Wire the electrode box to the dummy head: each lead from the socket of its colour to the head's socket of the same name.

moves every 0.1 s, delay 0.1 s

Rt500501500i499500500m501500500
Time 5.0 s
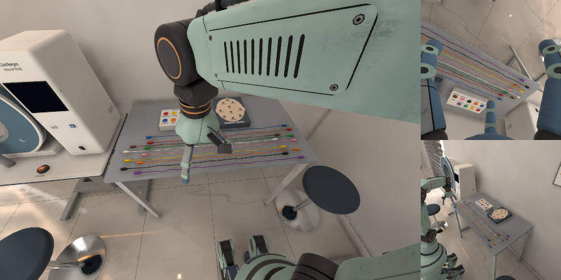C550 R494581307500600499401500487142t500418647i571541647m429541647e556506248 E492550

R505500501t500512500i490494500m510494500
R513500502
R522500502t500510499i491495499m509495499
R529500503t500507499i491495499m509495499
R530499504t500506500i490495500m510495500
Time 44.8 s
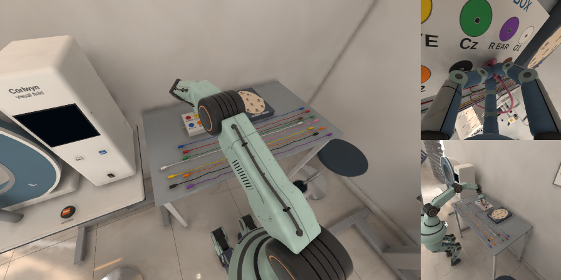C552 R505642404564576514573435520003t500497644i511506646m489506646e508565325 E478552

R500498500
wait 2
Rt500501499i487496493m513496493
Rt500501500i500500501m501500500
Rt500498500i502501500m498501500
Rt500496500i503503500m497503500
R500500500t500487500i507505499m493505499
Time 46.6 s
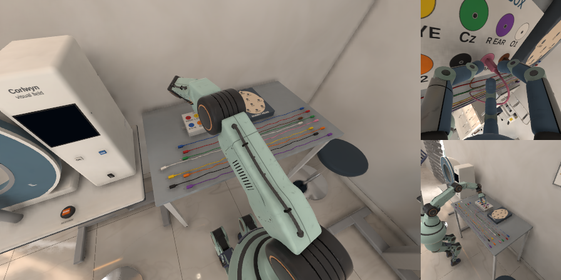C552 R503638403563576514574435520025t500480647i517510646m482510646e508563324 E478552

R483491484497499508500
R483491480496499512500
R482493477496499515500
R481494474495500517500
R482495472494500518500
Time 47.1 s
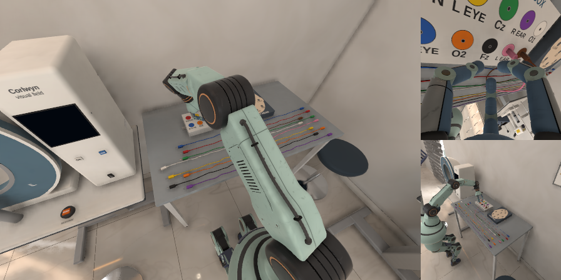C552 R495634394549586511583450524024t500480647i517510646m483510646e509551318 E478552

R482496471494499518500
R483498471495499518500
R483499471494499518500
R484499471494499518500
R484501471494499518500
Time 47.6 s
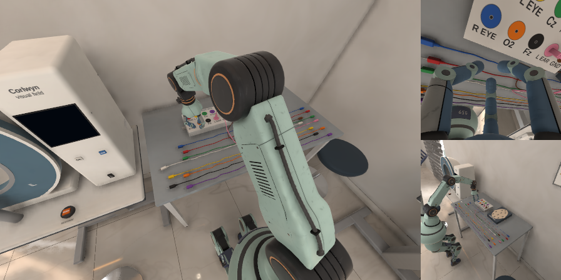C552 R484632378519598502594481529024t500480647i518510646m483510646e516536310 E478552

R484502471494499518500
R484502471494499518500
R485503470495499518500
R485504470495499518500
R485505471494499517500
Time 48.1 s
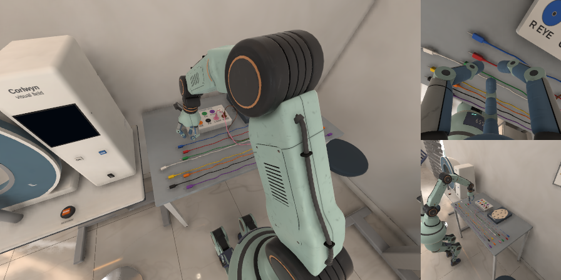C552 R475633361486599492594516531024t500480647i518510646m483510646e523527302 E478552

R485506470494498518500
R485507470494498518500
R485508471494499517500
R486509472494499517500
R487509475495499515500
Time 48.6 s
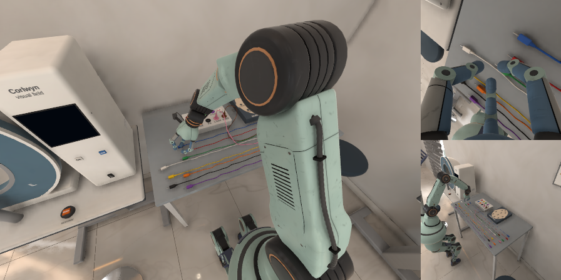C552 R465636343453586481581550530024t500480647i518510646m483510646e526524299 E478552

R489510478496499513500
R490510482497499512500
R492510485497499510500
R493510489497499507500
R495510493498500504500
